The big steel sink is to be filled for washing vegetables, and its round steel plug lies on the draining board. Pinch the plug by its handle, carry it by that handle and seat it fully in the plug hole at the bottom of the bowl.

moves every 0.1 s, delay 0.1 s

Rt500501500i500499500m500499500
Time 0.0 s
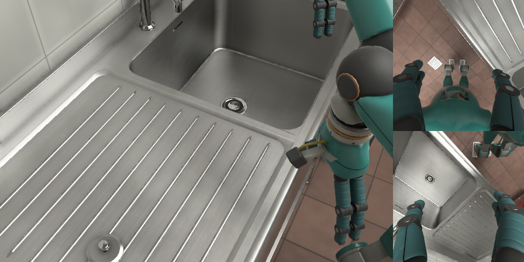C548 R558622441500600500527500404126t500425646i512574647m488574647e575601379 L550642343500600500473500596126t500575645i512426647m488426647e590606284

R496502496t500509500i500491500m500491500 L502500492
R490505491500500499500t500512500i500488500m500488500e502503494 L506500480
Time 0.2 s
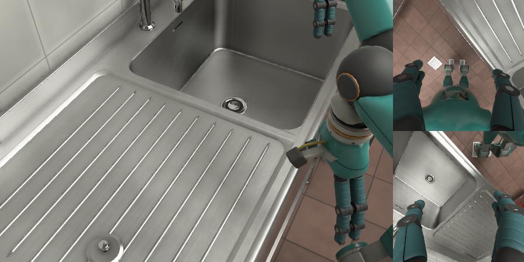C548 R558622440500600499527499404126t500428646i512571647m488571647e574601378 L550642341500600499473501596126t500575645i512426647m488426647e590606282

R484509483500500498500t500511500i500489500m500489500e505504491 L509500469
R479511477499500497500t500508499i500490499m500490499e505505489 L511500462
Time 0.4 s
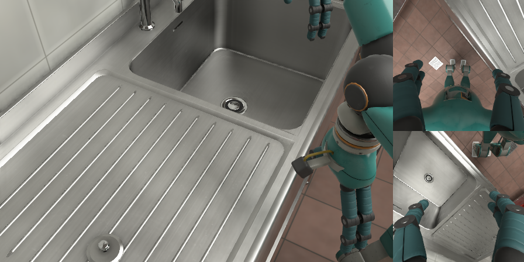C548 R554624437502600499527499404109t500436646i512562647m488562647e575602376 L552642335500600500473500596126t500575645i512426647m488426647e593607277

R473514472498501497500t500507500i500489500m500489500e504506489 L511500461
R468516469498502498500t500506500i500489500m500489500e504506490 L510500464
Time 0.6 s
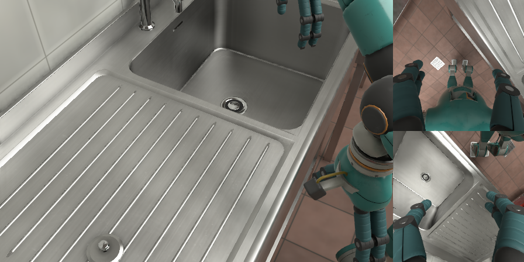C548 R549627431505600498526497404098t500441646i512556647m488556647e576604374 L554642326500600500473500596126t500575645i512426647m488426647e597608269

R465517466497502498500t500506500i500488500m500488500e503506491 L509501468
R465517464496502498500t500507500i500489500m500489500e501505494 L508500473
